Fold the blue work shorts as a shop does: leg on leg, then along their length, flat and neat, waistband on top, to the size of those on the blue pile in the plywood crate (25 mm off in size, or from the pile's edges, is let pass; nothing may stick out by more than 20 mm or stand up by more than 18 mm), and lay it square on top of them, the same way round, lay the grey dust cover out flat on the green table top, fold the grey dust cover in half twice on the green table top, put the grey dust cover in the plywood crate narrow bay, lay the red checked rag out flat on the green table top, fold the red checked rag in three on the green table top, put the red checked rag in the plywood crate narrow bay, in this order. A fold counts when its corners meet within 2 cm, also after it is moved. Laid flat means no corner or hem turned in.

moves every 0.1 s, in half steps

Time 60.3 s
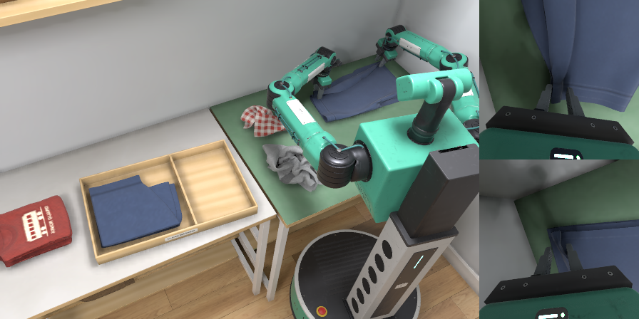C549 R687837698496596527537527411030e720764597 L600837638500600500534500406030e546772562

L497498499
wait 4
R500494496
hold
hold
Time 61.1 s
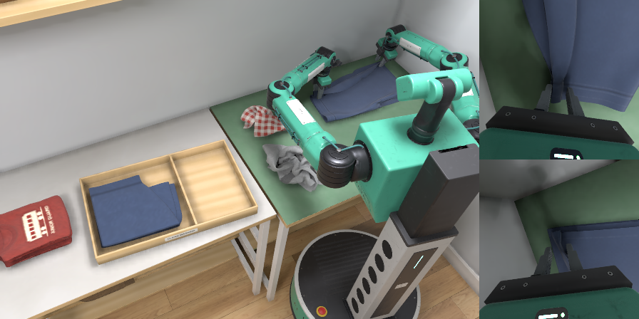C549 R688837698496596527537527411030e721764597 L600837638500600500534500406030e546772562

hold
R498486496500500500505 L498488501500500500506
R498472496500500500517 L497478503500500500517
R498452496 L497464503
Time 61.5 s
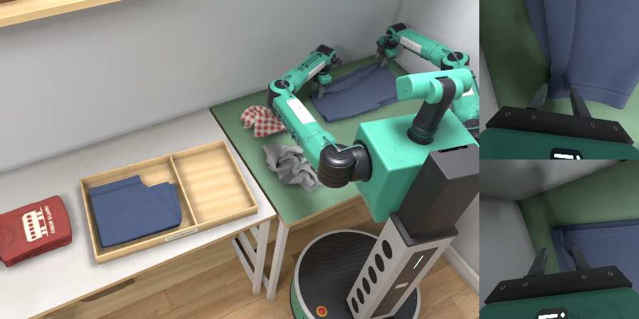C549 R688835699496596527537527411047e721763597 L600835639500600500534500406047e546771562

R498440496500500500505 L497454503500500500505e509476505
R496434495498500501500 L498446501e509470507
R495436493 L502446499500500500503
R491438489497500499500 L507446495
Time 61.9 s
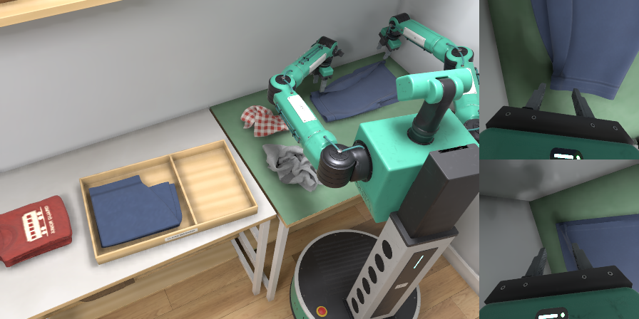C549 R687821698496596526537526411052e722757596 L600824640500600500534500406055e547766563

R486440482495500498505 L508444494
R481440475495500498500 L513442490
R477440471496500500500 L516442487500500500504
R478446468496500500500 L518446486
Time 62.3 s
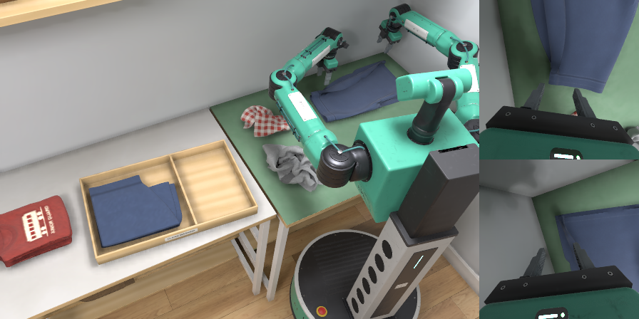C549 R683809694496597523537522410057e723750596 L603812638500600500534500406059e547760563

R479454470496500500503 L518454486
R482468477 L512464488e510476502
R486478482497500499500 L509474490e507486501
R493488488 Le508496503
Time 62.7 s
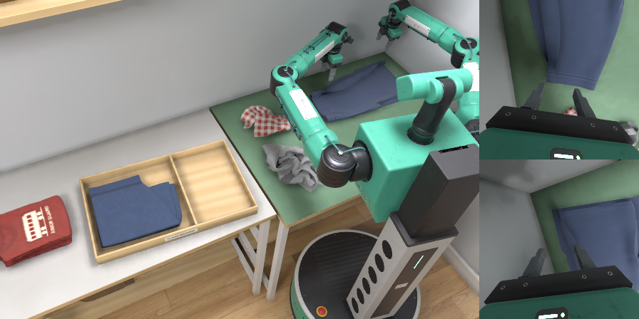C549 R680803690497598521537520409060e724745595 L606805636500600500534500406059e548756563

L502496495
hold
R499496498
R500496494501500502494 L499498498503500501496
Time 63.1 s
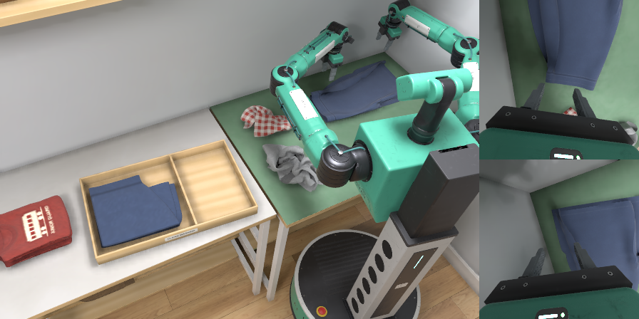C549 R680803689497598520537520409060e724745595 L606805636500600500534500406057e548756563

R496504484503500501500 L510504498504500500500
R495514472505500502488 L527512497509500501488
R491528456508500503500 L545526499513500501500
R489538446509502505488e553500482 L555534501520500502488
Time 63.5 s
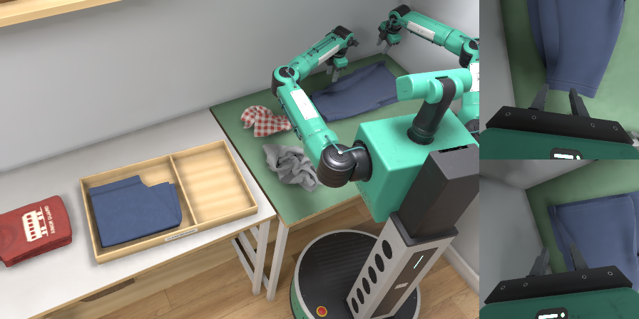C549 R679807683495597525536525410033e732744593 L613810636499600507534507406033e549757564

R485544443509502505500 L559540502522500502500
R486544450509502505489 L553542502522500502489
R485548459511500506500 L547546504522500502500
R488552466511500506489 L542546507524500501489e520516507
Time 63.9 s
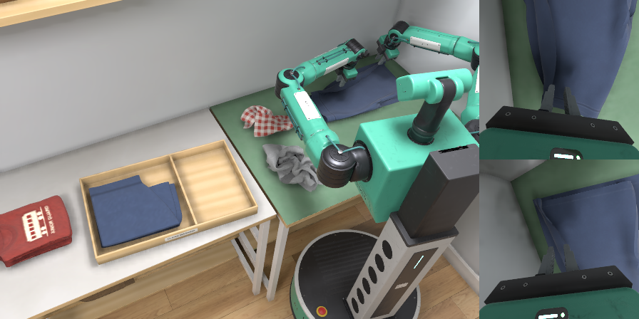C549 R676816674492595531534532412020e742745589 L623818638497598522534521408020e554761565

R491552473509502505500 L538548508523500503500
R492554480509502505492 L532550510523500503493
R493556488509500505500 L526550511520500501500
R496556495508500503500 L520550511515500500500
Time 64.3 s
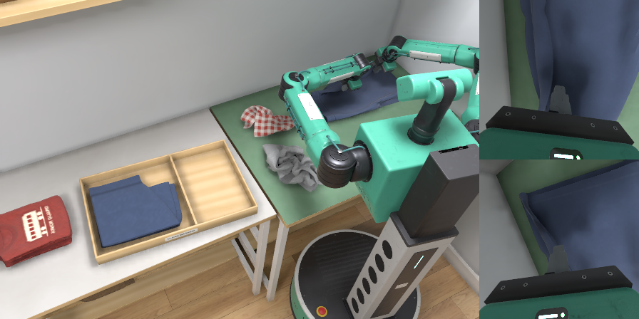C549 R675830670489592538532539414000e745750588 L630830641495592538533537413000e558765566

R497554499e487524510 L515548509509500501500
R496548502 L509546507
R497536503 L506536504
R499526503 L503526503
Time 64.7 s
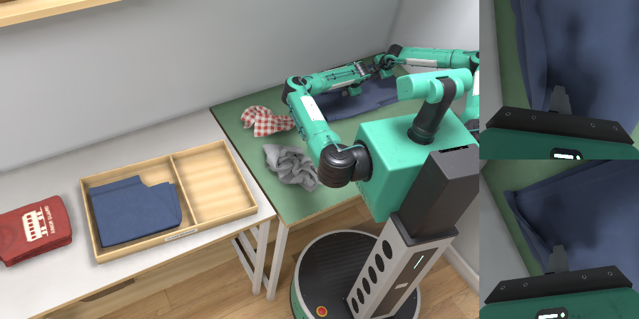C549 R675839671488591539532540414000e744754589 L633839642495591540533539414000e561771567

R497512499 L501510502
L499502498
hold
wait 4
R498496501
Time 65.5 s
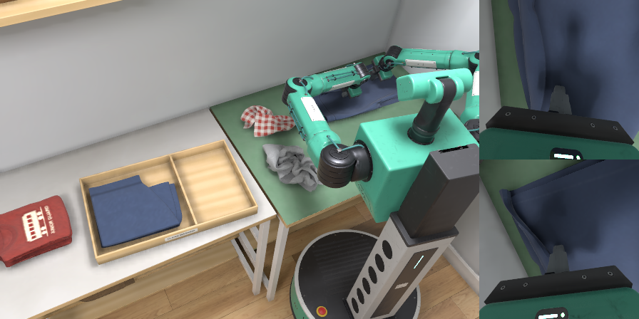C549 R674841671488591539532540414000e743755590 L633840643495591540533539414000e562772567

hold
hold
hold
R497498503 L495498504
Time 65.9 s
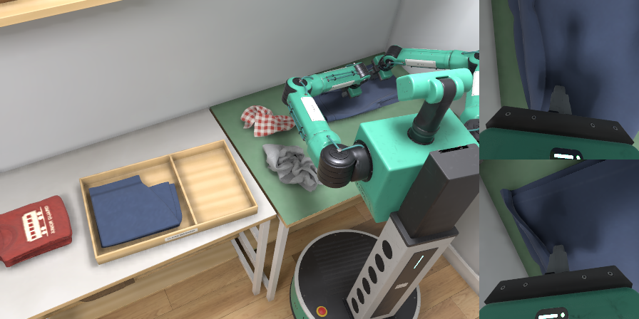C549 R674841672488591539532540414000e743755590 L633840643495591540533540414000e562772567

R494498511 L494498511
R491498521 L489498522
R489498526 L489498531
R488498529 L488498533
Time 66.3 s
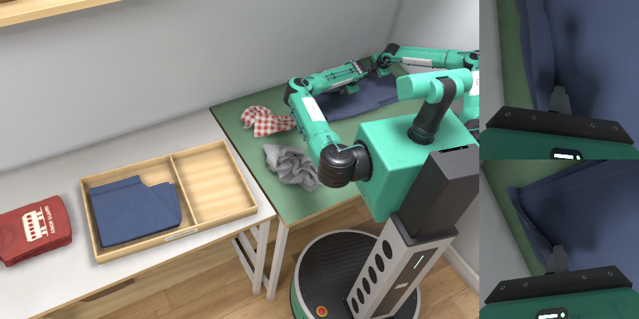C549 R672841677488592539532540414000e739757591 L631840648495592540533539414000e563773567

R486498530 L488498533
R487496531 L486496534
R486496530 L486496534e523500503
R488496529 L488496533
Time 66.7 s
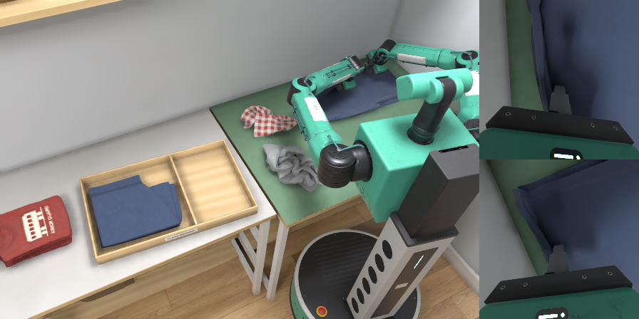C549 R670841684488592538532540414000e733759594 L628840656495592540533539414000e567773568

R488496529 L487496536
R489492531 L484494539
R487492531 L485492541
R488488529 L484490539
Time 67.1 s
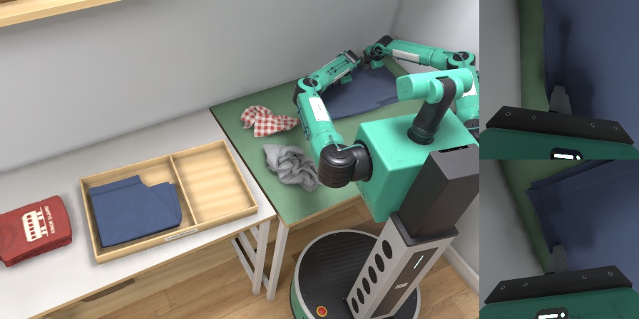C549 R668840691488592538532540414000e726762596 L625839665495592540533539414000e572774568

R490488524 L487488531
R494484516 L491484519
R496482506 L495484509
R496476500 L496482502
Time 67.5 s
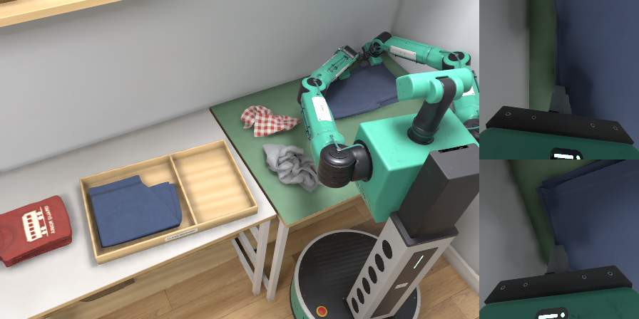C549 R667837694488591539532540414000e722762597 L624837669495592540533539414000e577774568

R497472497 L497476499
R498468496 L498472496
R500464494 L498468494
R498458490 L500466494
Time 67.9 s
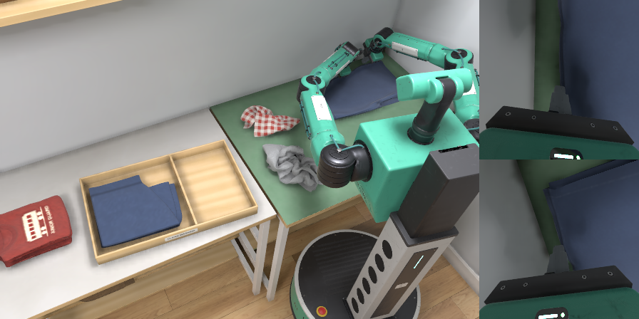C549 R666831694488591539532540414000e723759596 L624831669495591540533540414000e576771569

R498454490 L500464494
R498454490 L501464493
R498460490 L500466494e503480501
R498468490e500482496 L500472494
